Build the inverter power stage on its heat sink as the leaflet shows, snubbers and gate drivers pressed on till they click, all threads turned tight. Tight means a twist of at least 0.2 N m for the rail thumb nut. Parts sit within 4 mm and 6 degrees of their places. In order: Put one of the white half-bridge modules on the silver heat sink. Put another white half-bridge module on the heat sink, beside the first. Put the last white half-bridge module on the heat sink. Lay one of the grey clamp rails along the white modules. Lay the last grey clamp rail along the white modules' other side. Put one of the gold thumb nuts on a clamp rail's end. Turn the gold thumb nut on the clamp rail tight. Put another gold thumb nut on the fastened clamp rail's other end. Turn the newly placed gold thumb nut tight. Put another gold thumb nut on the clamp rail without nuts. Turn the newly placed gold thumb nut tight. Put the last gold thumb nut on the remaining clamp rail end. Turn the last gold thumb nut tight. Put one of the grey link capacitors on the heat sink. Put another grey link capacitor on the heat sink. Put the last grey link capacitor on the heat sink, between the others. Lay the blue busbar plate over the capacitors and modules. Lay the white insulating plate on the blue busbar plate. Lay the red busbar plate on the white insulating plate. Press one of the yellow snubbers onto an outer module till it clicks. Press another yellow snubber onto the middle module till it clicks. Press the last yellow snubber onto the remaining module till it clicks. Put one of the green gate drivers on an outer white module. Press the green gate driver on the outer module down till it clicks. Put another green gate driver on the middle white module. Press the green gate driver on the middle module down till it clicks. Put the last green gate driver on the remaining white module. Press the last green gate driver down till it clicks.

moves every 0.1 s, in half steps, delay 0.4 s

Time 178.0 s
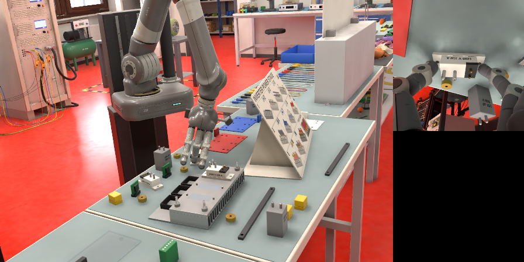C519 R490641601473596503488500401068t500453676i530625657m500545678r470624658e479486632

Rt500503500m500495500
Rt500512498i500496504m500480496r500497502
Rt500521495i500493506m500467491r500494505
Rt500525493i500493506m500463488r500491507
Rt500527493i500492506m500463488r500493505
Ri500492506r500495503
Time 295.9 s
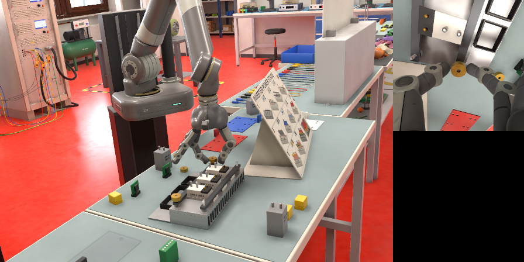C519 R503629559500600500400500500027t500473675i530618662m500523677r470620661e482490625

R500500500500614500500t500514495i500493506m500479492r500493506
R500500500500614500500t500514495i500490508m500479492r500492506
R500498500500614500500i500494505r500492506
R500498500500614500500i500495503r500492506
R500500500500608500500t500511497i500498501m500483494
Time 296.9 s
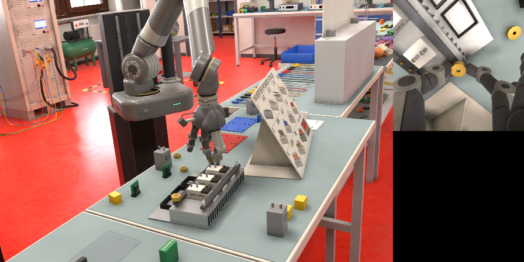C519 R503629559500600500475500597020t500477675i530609669m500520677r470610669e495495633

R498500499500388500500
R500500500498388499500
R502498501500388500500t500503500i500513489m500498500r500510492
R500498500500388500500t500501500i500512490r500509492
R500500500500394500500t500506498i500507494m500491497r500503498
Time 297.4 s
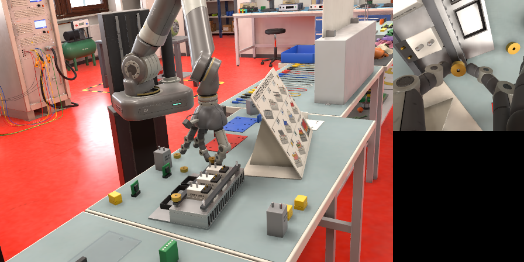C519 R503629559500600500421500561027t500474676i530612667m500524678r470615665e487492628

R500500500500434500500t500511497i500499500m500482494r500494504
R500500500501478498500t500514495i500494504m500479492r500492506
Ri500494505r500491507
Rt500514495i500496503m500480492r500496503
R500498500500506500500i500498501r500499501
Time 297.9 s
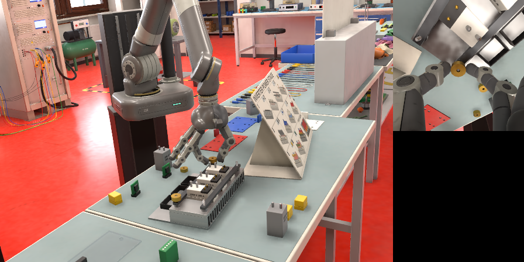C519 R503629559500600500407500464021t500476675i530619662m500521677r470622659e479490624

R500498500500544500500r500499500
R500500500500590500500i500498501
R500500500500610500500i500495503r500499500
R500498500500614500500i500494503r500494503
R500498500500614500500i500495503m500479492r500493504
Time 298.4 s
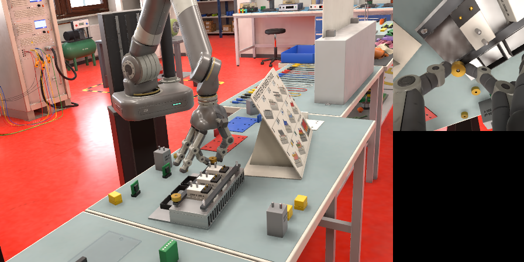C519 R503629559500600500406500466019t500477675i530609669m500520677r470609670e480490624

R500500500500614500500i500495502r500493504
R500500500500614500500i500495502r500494503
R500498500500608500500t500510497i500498501m500483494r500497501e534514521
R500498500500566500500t500504499i500502499m500493498r500501499
R500500500500512500500t500499500i500503499m500501500r500504498
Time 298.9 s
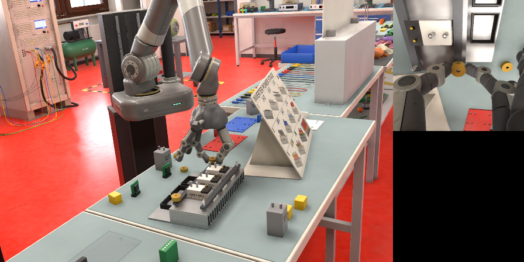C519 R503629559501600500425500566019t500477675i530603673m500520677r470602673e490493630

R500500500499456502500t500498500m500502500
R500500500499410502500t500497500m500503500
R500500500500390500500
R498500499500386500500t500498499
R500498500500388500500t500499500i500503498m500501500r500503499
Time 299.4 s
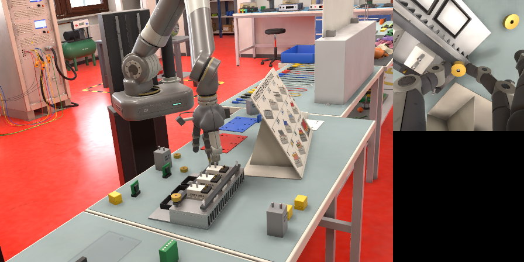C519 R503629559500600500471500596022t500476675i530602673m500522677r470601674e493494632

R500500500500390500500t500502501i500522484m500498501r500523484
R500500500500388500500t500503501i500522484m500496501
R500500500500398500500t500504500
R500498500500478500500t500504499i500504496m500493498r500504496
R499498502501568498500t500509497i500496504m500485494r500498502
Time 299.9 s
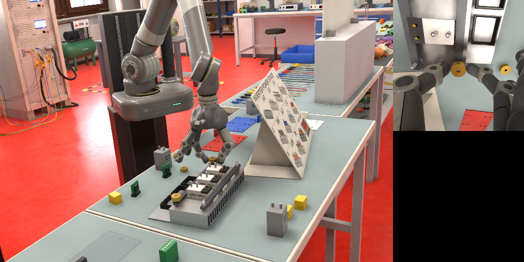C519 R503629559500600499402500522028t500473675i530604672m500524677r470605672e483490626

R502500501501606498500t500513495i500493506m500482492r500493506
R500500500502614501500t500511496i500492506m500485494r500492506
R500498500502614501500t500510497i500492506r500492506
R500498500500614500500i500492506r500492506
R500498500500614500500i500492505m500485495r500492505
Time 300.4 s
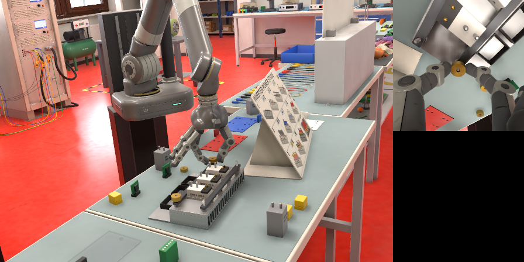C519 R503629559501600500400501505020t500476676i530621660m500520678r470622659e483491626

R500498500499608502500t500507498m500488496r500494504e534514521
R500498500499566502500t500503499i500501499m500495498r500501499
R500498500500514500500t500499500i500506496m500500499r500506496
R500500500500456500500t500498500m500502500
R500500500500408500500t500497500m500503500
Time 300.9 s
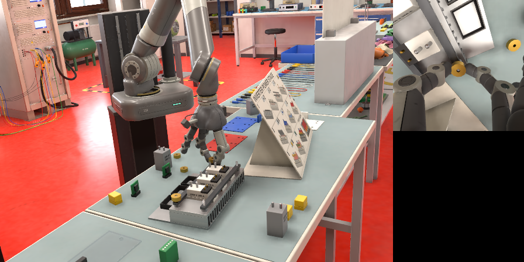C519 R503629559500600500460500592020t500477675i530608669m500520678r470609669e494494632

R500498500500390500500t500496500m500503500
R498500499500388500500
R500500500500388500500i500503498m500502500r500503498
R500500500500388500500t500503500i500512491m500497500r500511491
R500498500501390498500t500502499i500511492m500497499
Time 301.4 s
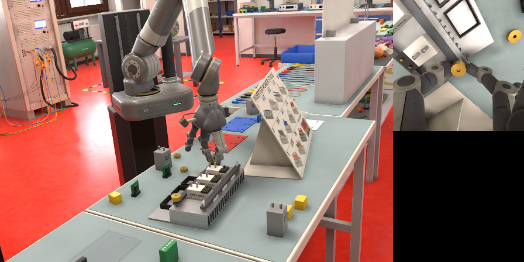C519 R503629559500600500436500577026t500474676i530613666m500524678r470614666e489492629

R499500502501400498500t500507498i500503498m500490497r500502498
R500500500500476500500t500501500i500502498m500500501r500503497
R500500500500566500500t500505499i500500499m500493498r500499501
R502500501500608500500t500510497i500497503m500485495r500494505
R500500500500614500500t500514495i500494505m500478491
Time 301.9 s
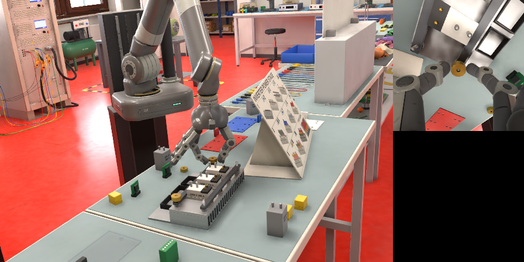C519 R503629559500600500402500480025t500474675i530623659m500523677r470623659e479490624

R500500500500614500500i500493505r500492506
R500498500500614500500t500514495i500492506m500478491r500492506
R500498500500614500500i500492505r500492505
R500498500500608500500t500511496i500494504m500483493
R501498498500566500500t500504499i500501500m500493498r500501499
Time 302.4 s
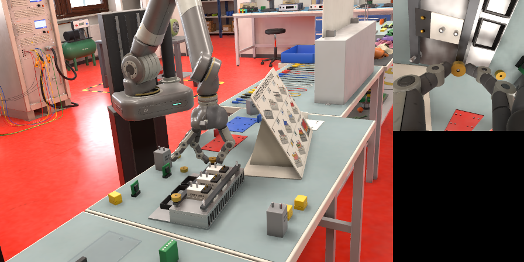C519 R503629559500600500412500547020t500477675i530617664m500520677r470617663e487492628

R501498498500514500500t500499500i500505497m500501500r500506496
R500500500500456500500t500498500m500501500
R500500500500408500500t500496500m500502500
R498500499500390500500
R498500499500388500500
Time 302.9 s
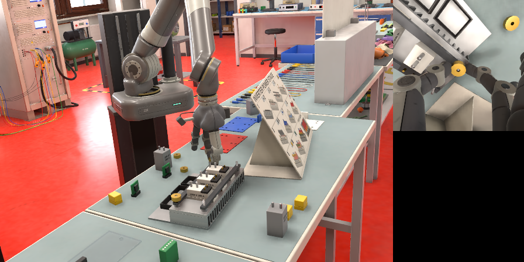C519 R503629559500600500478500597021t500477675i530610669m500521678r470610668e495495633

R500498500498388499500t500500499
R502498501500388500500t500502501i500511490m500497501r500511492
R500500500500388500500t500503501m500497500
R500500500500400500500m500499500
R500500500500476500500t500501500m500495499
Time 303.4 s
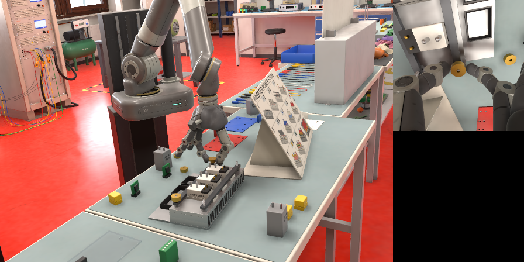C519 R503629559500600500410500543027t500473675i530613666m500524678r470614665e485491627

R499500502500566500500t500506498i500503497m500487496r500498501
R502500501500608500500t500512495i500499501m500480492r500495504
R500500500500614500500t500512495i500496503m500480491r500492506
R500500500500616500500t500512496i500494504m500480492r500493505e529508517
R502498501500616500500i500494504m500481493r500496503
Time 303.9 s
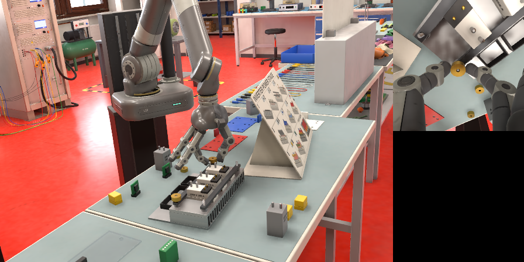C519 R503629559500600500401500483023t500475676i530619662m500521678r470623659e482490625

R500498500500614500500t500512496i500492505m500480492r500499501
R501498498498608499500t500510497m500484494
R501498498498566499500t500504499i500499500m500494498
R501498498500512500500t500499500i500505497m500501500
R501500498500454500500t500498500m500501500
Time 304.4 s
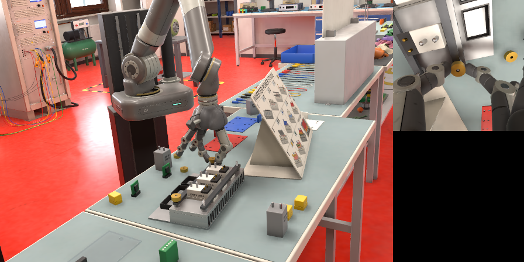C519 R503629559500600500441500581020t500476675i530611668m500519677r470608671e491493631

R500500500500410500500t500496500m500502500
R497498501500392500500t500496500m500502500
R498500499500388500500
R500500500500386500500t500499499m500501499
R500500500500388500500t500503500i500512490m500497500r500516487
